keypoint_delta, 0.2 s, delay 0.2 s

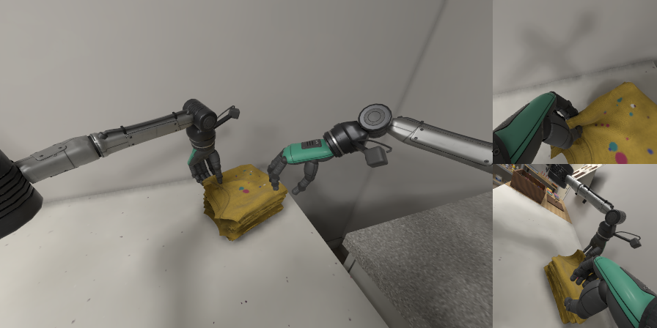R 98 286 351, -20 98 5, -96 -21 20, 32, tips 15 23 124, 21 70 126, 4 71 126, -13 71 122, -28 73 109. L -85 345 458, 35 92 -20, 58 -37 -72, 7, tips 16 -38 123, 21 -59 125, 4 -61 124, -12 -57 121, -28 -58 109. Base. Head -2 22. Camera 1271, 0 53 85, 100 -1 0

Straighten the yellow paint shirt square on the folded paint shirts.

R500500500496499501504501499t500500500i500500500m500500500r500500500l500500500 L492504513513484478522485466t500497499i499502500m500500500r500501500l500500500 B500500500
